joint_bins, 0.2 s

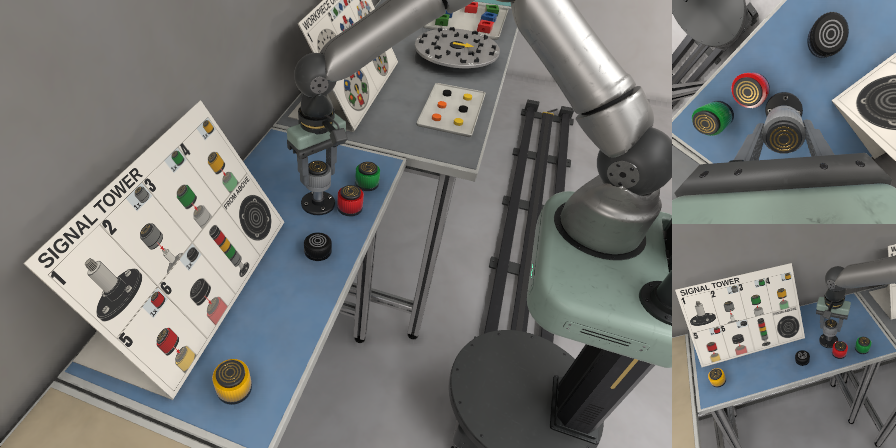R joints 24 47 45 92 -38 58 -112, 600 57 86, 0 0 -100, 57 82 0, 54. Torso joints 489. Camera 282 805 736, 25 -67 -70, -93 -36 1

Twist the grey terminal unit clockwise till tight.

116 121 108 128 146 121 204 112 128
